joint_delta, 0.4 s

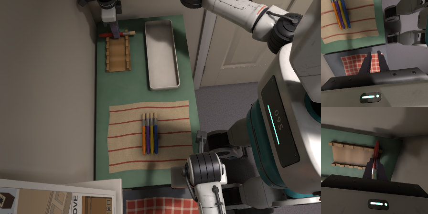R joints 83 47 -77 37 80 -91 -11, 563 -535 812, 0 0 -100, -1 -100 0, 13. L joints 99 34 -87 122 100 -93 -4, 346 99 892, 1 0 -100, -100 4 -1, 24. Torso joints 266. Base. Camera 423 176 1674, -1 -39 -92, -99 10 -3

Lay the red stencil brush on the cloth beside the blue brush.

R541573465693514480539496 L501500501500501500500500 B500500500
